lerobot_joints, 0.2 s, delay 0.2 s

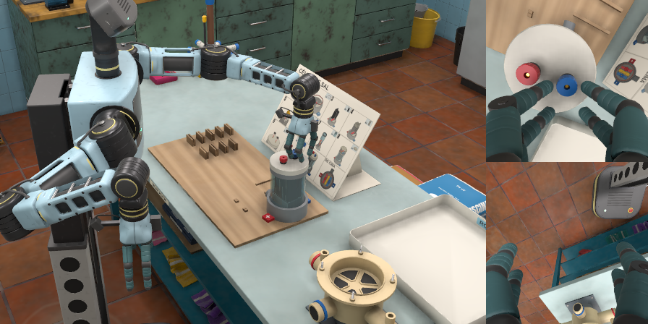R joints 109 147 -81 137 -87 115 79, 132 -491 318, 0 0 -100, 0 100 0, 112, tips 19 -66 131, 19 66 131, -19 66 131, -19 -66 131. L joints 86 10 -87 52 -94 89 91, 589 73 227, -1 0 -100, 66 76 -1, 31, tips 18 24 131, 19 -24 131, -19 -23 131, -19 23 131. Torso joints 827. Base. Camera 248 -1570 1248, 8 84 -53, 100 -10 0
{"right_j1.pos": 108.7, "right_j2.pos": 147.0, "right_j3.pos": -80.7, "right_j4.pos": 136.6, "right_j5.pos": -86.7, "right_j6.pos": 114.8, "right_j7.pos": 78.9, "right_grip.pos": 100, "right_thumb_x.pos": 18.6, "right_thumb_y.pos": -65.9, "right_thumb_z.pos": 131.1, "right_index_x.pos": 18.6, "right_index_y.pos": 65.7, "right_index_z.pos": 131.2, "right_middle_x.pos": -18.6, "right_middle_y.pos": 65.7, "right_middle_z.pos": 131.2, "right_ring_x.pos": -18.6, "right_ring_y.pos": -65.8, "right_ring_z.pos": 131.2, "left_j1.pos": 85.6, "left_j2.pos": 10.0, "left_j3.pos": -87.0, "left_j4.pos": 51.8, "left_j5.pos": -94.3, "left_j6.pos": 89.3, "left_j7.pos": 90.7, "left_grip.pos": 28, "left_thumb_x.pos": 18.2, "left_thumb_y.pos": 23.6, "left_thumb_z.pos": 131.5, "left_index_x.pos": 18.6, "left_index_y.pos": -23.6, "left_index_z.pos": 131.4, "left_middle_x.pos": -18.6, "left_middle_y.pos": -23.0, "left_middle_z.pos": 130.9, "left_ring_x.pos": -18.6, "left_ring_y.pos": 23.1, "left_ring_z.pos": 131.0, "t1.pos": 826.6, "forward.pos": 0.0, "left.pos": 0.0, "turn_left.pos": 0.0}

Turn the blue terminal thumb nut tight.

{"right_j1.pos": 108.7, "right_j2.pos": 147.1, "right_j3.pos": -80.7, "right_j4.pos": 136.6, "right_j5.pos": -86.7, "right_j6.pos": 114.8, "right_j7.pos": 78.9, "right_grip.pos": 100, "right_thumb_x.pos": 18.6, "right_thumb_y.pos": -65.8, "right_thumb_z.pos": 131.2, "right_index_x.pos": 18.6, "right_index_y.pos": 65.7, "right_index_z.pos": 131.2, "right_middle_x.pos": -18.6, "right_middle_y.pos": 65.7, "right_middle_z.pos": 131.2, "right_ring_x.pos": -18.6, "right_ring_y.pos": -65.7, "right_ring_z.pos": 131.2, "left_j1.pos": 85.1, "left_j2.pos": 12.3, "left_j3.pos": -86.0, "left_j4.pos": 52.5, "left_j5.pos": -95.1, "left_j6.pos": 89.3, "left_j7.pos": 143.6, "left_grip.pos": 28, "left_thumb_x.pos": 18.2, "left_thumb_y.pos": 24.3, "left_thumb_z.pos": 130.8, "left_index_x.pos": 18.6, "left_index_y.pos": -23.4, "left_index_z.pos": 131.3, "left_middle_x.pos": -18.6, "left_middle_y.pos": -23.4, "left_middle_z.pos": 131.0, "left_ring_x.pos": -18.6, "left_ring_y.pos": 23.5, "left_ring_z.pos": 131.1, "t1.pos": 826.6, "forward.pos": -0.1, "left.pos": 0.2, "turn_left.pos": 0.0}
